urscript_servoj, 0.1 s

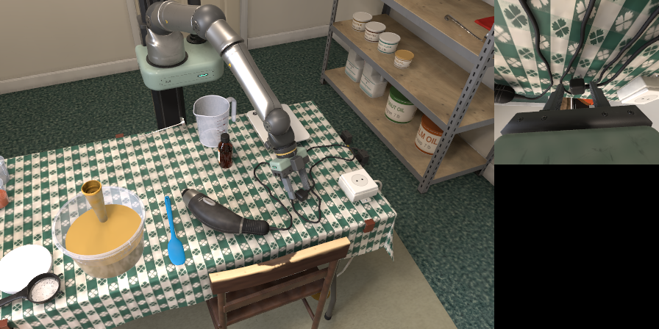R joints -14 64 6 61 -7 23 0, 795 235 45, 49 18 -85, -34 94 0, 50. Torso joints 492. Base. Camera 1511 -201 965, -67 25 -70, 34 94 1
servoj([-0.2413, 1.1247, 0.1039, 1.0672, -0.1142, 0.4048, 0.0014])
rq_move(139)
set_torso([0.492])
set_base([0.000, 0.000, 0.0000])

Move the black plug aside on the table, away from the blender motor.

rq_move(211)
